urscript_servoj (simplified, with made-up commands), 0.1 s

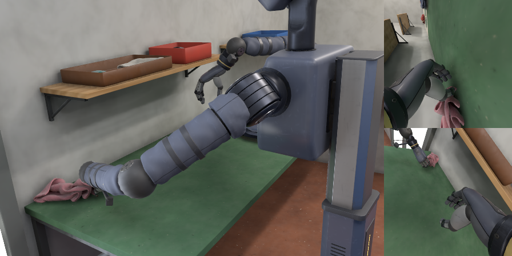R joints 100 57 -89 125 78 -64 38, 471 -139 293, 0 -1 -100, 82 57 0, 41, tips 15 19 124, 22 75 125, 4 75 125, -13 76 122, -28 77 109. L joints 45 44 -58 64 114 -37 -125, 670 270 23, 71 -4 -71, 5 100 0, 25, tips 15 -27 124, 21 -66 125, 4 -67 125, -12 -68 122, -28 -69 109. Torso joints 729. Base. Camera -365 957 647, 62 -72 -32, -77 -63 -5
right: servoj([1.7529, 0.9944, -1.5610, 2.1894, 1.3576, -1.1223, 0.6658])
right: rq_move(145)
right: set_thumb([0.015, 0.019, 0.124])
right: set_index([0.022, 0.075, 0.125])
right: set_middle([0.004, 0.075, 0.125])
right: set_ring([-0.013, 0.076, 0.122])
right: set_little([-0.028, 0.077, 0.109])
left: servoj([0.7915, 0.7618, -1.0073, 1.1195, 1.9903, -0.6496, -2.1872])
left: rq_move(189)
left: set_thumb([0.015, -0.027, 0.124])
left: set_index([0.021, -0.066, 0.125])
left: set_middle([0.004, -0.067, 0.125])
left: set_ring([-0.012, -0.068, 0.122])
left: set_little([-0.028, -0.069, 0.109])
set_torso([0.729])
set_base([0.000, 0.000, 0.0000])

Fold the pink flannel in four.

right: set_thumb([0.015, 0.018, 0.124])
right: set_index([0.021, 0.075, 0.125])
right: set_little([-0.028, 0.078, 0.109])
left: servoj([0.8114, 0.7176, -0.9966, 1.0450, 1.9924, -0.6760, -2.2184])
left: rq_move(188)
left: set_index([0.022, -0.067, 0.125])
left: set_little([-0.028, -0.070, 0.109])
set_base([0.000, 0.000, -0.0001])
